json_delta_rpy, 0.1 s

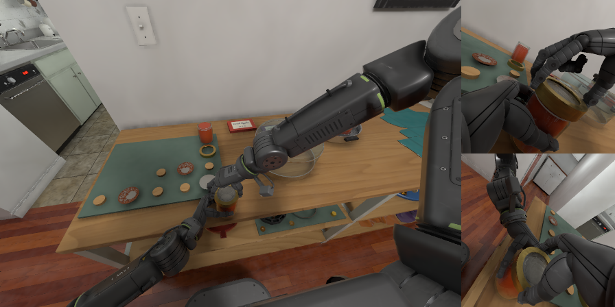R 370 -50 862, 0 0 -100, 23 97 0, 68, tips 13 1 105, 20 81 106, 5 82 105, -9 36 47, -18 35 43. L 372 -46 809, 16 -94 -30, -99 -16 -1, 64, tips 12 0 105, 18 -76 106, 3 -77 106, -11 -76 102, -23 -75 91. Base. Head -11 45. Camera 132 -15 1276, 69 -13 -71, -19 -98 0

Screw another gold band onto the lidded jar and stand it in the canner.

{"right": {"position": {"x": -1.3, "y": 0.3, "z": -1.1}, "rotation": {"roll": -0.2, "pitch": -0.1, "yaw": -5.9}, "grip": 0.66}, "left": {"rotation": {"roll": -0.1, "pitch": -0.2, "yaw": 1.9}, "grip": 0.61}}
